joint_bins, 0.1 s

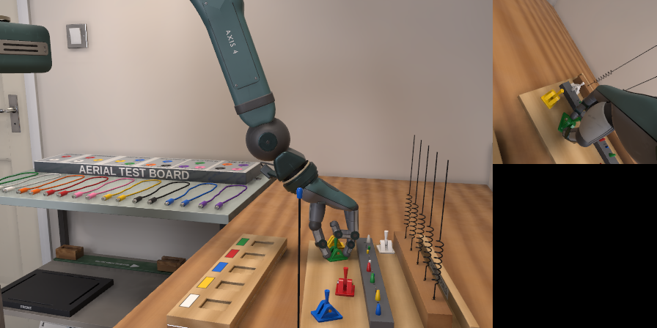R joints 69 80 80 -20 -12, 288 -572 25, -9 -10 -99, 51 -86 4, 10, tips 15 30 124, 15 65 125, 6 44 71. Torso joints 865. Base. Camera -522 -756 342, 90 40 -19, 40 -92 -1

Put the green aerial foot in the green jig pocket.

129 128 129 128 147 20 128 128 128 128 128 128 128 128 128 128 128 128 128
